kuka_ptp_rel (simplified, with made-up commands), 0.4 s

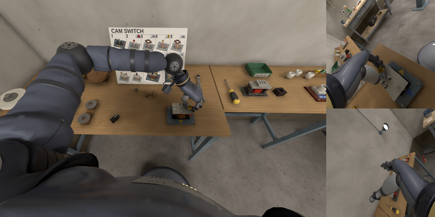R joints -33 58 94 141 70 -67 115, 358 -443 1327, 90 43 -4, 43 -90 0, 96, tips 15 -12 123, 21 106 124, 4 106 125, -13 107 122, -28 104 102. L joints 88 27 -97 100 107 -51 -36, 449 -28 942, 0 0 -100, 17 99 0, 12, tips 16 -35 123, 24 -60 125, 6 -63 125, -10 -41 56, -22 -41 51. Torso joints 693. Head 14 56. Camera 119 18 1392, 54 13 -83, 24 -97 0

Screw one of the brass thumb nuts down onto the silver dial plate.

R: PTP_REL {A1 -0.08, A2 -1.16, A3 -0.59, A4 0.60, A5 -0.30, A6 0.68, A7 -0.38}
L: PTP_REL {A1 -4.31, A2 -12.68, A3 5.75, A4 -20.69, A5 11.48, A6 -30.15, A7 -46.72}
L: GRIP(0.0)
L: SET_ring({ring_x -0.2, ring_y -1.3, ring_z -0.5})
L: SET_little({little_x -0.4, little_y -1.2, little_z -1.1})
SET_torso({t1 5.8})
